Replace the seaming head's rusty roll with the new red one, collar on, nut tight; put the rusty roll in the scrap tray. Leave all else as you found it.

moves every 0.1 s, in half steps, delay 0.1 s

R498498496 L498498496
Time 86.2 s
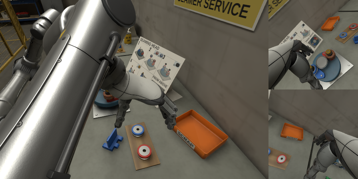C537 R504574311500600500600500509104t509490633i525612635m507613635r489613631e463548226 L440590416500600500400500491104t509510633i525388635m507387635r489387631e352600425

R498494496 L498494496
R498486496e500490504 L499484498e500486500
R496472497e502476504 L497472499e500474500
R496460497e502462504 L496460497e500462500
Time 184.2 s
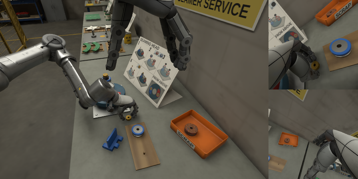C537 R504534311500600500600500509104t509490633i525612635m507613635r489613631e463508226 L489648381500600500412500453036t514475634i526422635m506422635r489457571e399570423

Lt500502500i500500501m501500500r500500501
Lt499505501i500498501m500498501r500500501
Lt499504501i500500501m500500501r500500502
Lt500497501i500506500m500504501
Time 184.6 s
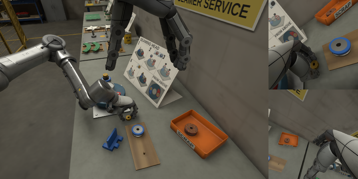C537 R504534311500600500600500509104t509490633i525612635m507613635r489613631e463508226 L489648381500600500412500453036t514475634i526423636m507423635r489457571e399570423

Lt501495500i500508499m500505500
Lt501495500i500508499m500506500
Lt501495500i500507500m500506500
Lt500501500i500501500m500506500
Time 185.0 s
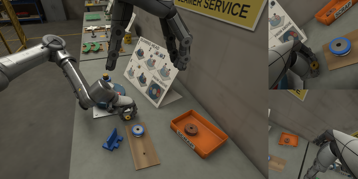C537 R504534311500600500600500509104t509490633i525612635m507613635r489613631e463508226 L489648381500600500412500453024t515471635i526431636m507430636r489457571e399570423

Lt500498499i499502499m500501499
L499498498t501490497i499505498m500504498r500500499
Lt502481495i499508498m500506497r500500497
Lt502483496
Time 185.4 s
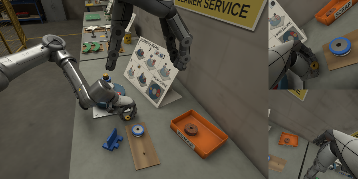C537 R504534311500600500600500509104t509490633i525612635m507613635r489613631e463508226 L489648381500600500412500453022t515470634i526432635m507431635r489457570e399570423

Lt501485496r500500497
Lt501485496i498509497m499507497r500500497
Lt501485496r500500497
L499494498t501485496r500500497
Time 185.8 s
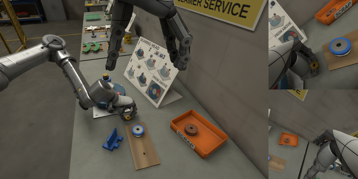C537 R504534311500600500600500509104t509490633i525612635m507613635r489613631e463508226 L489648381500600500412500453022t515469634i526432635m506431635r489457566e399570423

L498472496t501485496r500499497
L496448497t501484496r500499497
L496424500t501484496r500499497
L493406504t501484495e486438503
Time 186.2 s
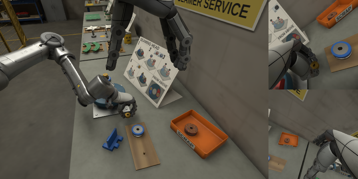C537 R504534311500600500600500509104t509490633i525612635m507613635r489613631e463508226 L489641381500600500412500453022t515469634i526432635m506431635r489456563e398568423

L482396512t501481494i499510497m500508497r500499498
L468396521t501479494i498511497m500509497
L454404534t501479493r500498499
L445410545t501479493
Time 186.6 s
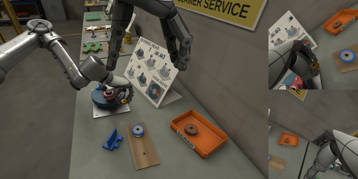C537 R504534311500600500600500509104t509490633i525612635m507613635r489613631e463507226 L483617386500600500412500453021t515469634i526432636m506431635r489454560e387549424

L439416551t501480494i498512496m500510496
L436422550t501480494
L434438554t501480494
L435466553t501480494
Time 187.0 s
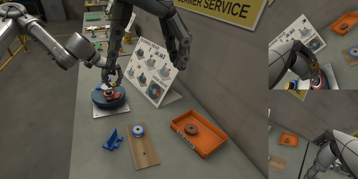C537 R504534311500600500600500509104t509490633i525612635m507613635r489613631e463508226 L470602397500600500411500453021t515469634i525432636m507431635r489453560e365533420

L454518536t501479494
L479562516t501479494
L493560504t501479493m500509496
L498534501t501479493
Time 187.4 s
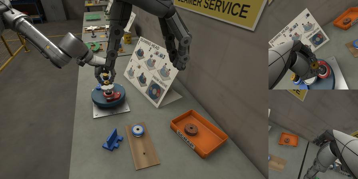C537 R504534311500600500600500509104t509490633i525612635m507613635r489613631e463508226 L464610402500600500411500453021t515469634i525432636m507431635r489453560e361530419

L498510496t501479493
Lt501479493
Lt500479493
Lt500479493
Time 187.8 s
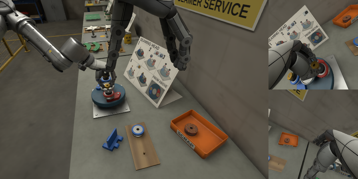C537 R504534311500600500600500509104t509490633i525612635m507613635r489613631e463508226 L463612402500600500412500453021t515469634i525432636m507431635r489453560e361530419

L500498500500502500500t500479493
L501502497500510500500t500479493
L500506496500518500500t500479493
L498506496500524500500t500479493
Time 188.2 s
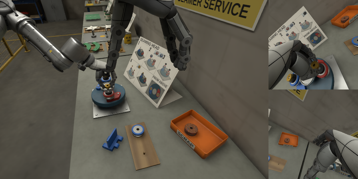C537 R504534311500600500600500509104t509490633i525612635m507613635r489613631e463508226 L464613402500600500408500460021t515469634i525432636m507431635r489453560e361530419

L498506496499524498500t500479493
L498506496499524498500t500479493
L497508499500524500500t500479493
L497508499500524500500t500479493
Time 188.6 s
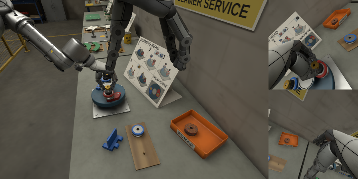C537 R504534311500600500600500509104t509490633i525612635m507613635r489613631e463508226 L464614402500600500403500475021t515469634i525432636m507431635r489453560e360529418

L499506498500522500500t500480493
L497502499500514500500t500480493
Lt500479494
Lt500479494
